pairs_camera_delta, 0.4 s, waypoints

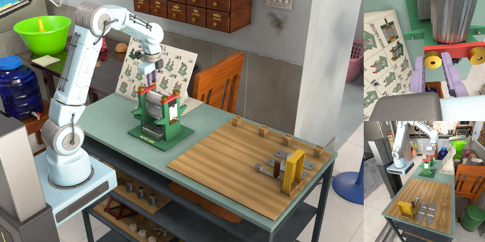R -116 -174 1718, 3 86 51, -55 45 -71, 25. Base. Camera 955, -3 -86 -52

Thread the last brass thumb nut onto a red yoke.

position x=+4 y=+7 z=-7 rotation rx=+1.7 ry=+43.3 rz=+26.1 grip=-25 | base forward=+0 left=+0 turn_left=+0.0
